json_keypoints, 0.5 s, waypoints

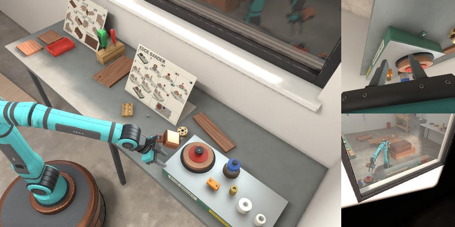R 441 -556 114, 36 -51 -78, 82 58 0, 48. Base. Camera -23 -933 1175, 51 38 -77, 62 -79 2
{"arm": {"points": [398.2, -494.5, 207.6, 413.9, -575.4, 114.0, 469.0, -536.4, 113.9]}, "base": [0.0, 0.0, 0.000]}

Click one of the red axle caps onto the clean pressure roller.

{"arm": {"points": [388.8, -393.1, 157.2, 409.4, -471.3, 62.3, 461.4, -428.2, 62.2]}}
